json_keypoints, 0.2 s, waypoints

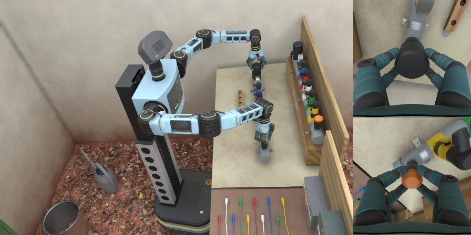R 548 -27 144, 0 0 -100, 40 92 0, 13, tips 18 -15 130, 19 15 130, -19 14 130, -19 -15 130. L 450 575 158, 0 1 -100, -94 -35 0, 40, tips 19 28 130, 19 -28 131, -19 -28 131, -19 28 131. Base. Camera 657 -1132 1380, -33 66 -67, 94 27 -20
{"right": {"points": [547.5, -26.4, 264.2, 541.2, -41.8, 144.2, 554.4, -11.5, 144.2], "thumb": [18.5, -14.8, 129.9], "index": [18.6, 14.5, 130.5], "middle": [-18.6, 14.4, 130.4], "ring": [-18.6, -14.9, 130.2]}, "left": {"points": [449.5, 574.6, 277.8, 421.8, 565.0, 157.7, 477.7, 585.7, 158.0], "thumb": [18.7, 27.7, 130.4], "index": [18.6, -28.2, 130.9], "middle": [-18.6, -27.9, 130.9], "ring": [-18.6, 27.7, 130.5]}, "base": [0.0, 0.0, 0.000]}

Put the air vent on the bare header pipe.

{"right": {"points": [547.2, -26.7, 263.6, 543.4, -36.4, 143.6, 551.4, -18.0, 143.6], "thumb": [18.1, -6.3, 126.8], "index": [20.6, -2.0, 123.0], "middle": [-16.6, -2.6, 122.4], "ring": [-16.6, 2.6, 122.2]}, "left": {"points": [449.8, 575.2, 277.7, 429.1, 568.3, 157.7, 471.0, 583.9, 157.8], "thumb": [18.3, 16.7, 128.0], "index": [19.6, -9.7, 125.4], "middle": [-17.6, -8.9, 125.4], "ring": [-17.6, 9.7, 125.0]}}
